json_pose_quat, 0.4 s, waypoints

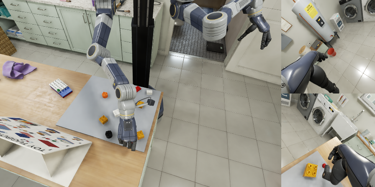R 729 -22 34, 5 0 -100, 99 13 5, 9, tips 18 29 106, 18 64 108, 6 43 74, -10 40 66, -22 39 59. L 242 591 260, 0 0 -100, -62 -78 0, 96, tips 15 12 123, 21 -106 124, 4 -106 125, -13 -107 122, -28 -104 102. Base. Camera 1008 10 702, -65 0 -76, -3 100 2
{"right": {"position": [0.729, -0.022, 0.034], "rotation": [0.020, 0.660, 0.751, 0.018], "gripper": 0.009, "thumb": [0.018, 0.029, 0.106], "index": [0.018, 0.064, 0.108], "middle": [0.006, 0.043, 0.074], "ring": [-0.010, 0.040, 0.066], "little": [-0.022, 0.039, 0.059]}, "left": {"position": [0.242, 0.591, 0.260], "rotation": [0.002, -0.944, 0.330, -0.001], "gripper": 0.096, "thumb": [0.015, 0.012, 0.123], "index": [0.021, -0.106, 0.124], "middle": [0.004, -0.106, 0.125], "ring": [-0.013, -0.107, 0.122], "little": [-0.028, -0.104, 0.102]}, "base": [0.000, 0.000, 0.000]}

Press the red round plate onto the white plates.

{"right": {"position": [0.729, -0.024, 0.032], "rotation": [0.021, 0.661, 0.750, 0.021], "middle": [0.006, 0.044, 0.074], "little": [-0.021, 0.039, 0.059]}, "left": {"position": [0.242, 0.590, 0.260]}}
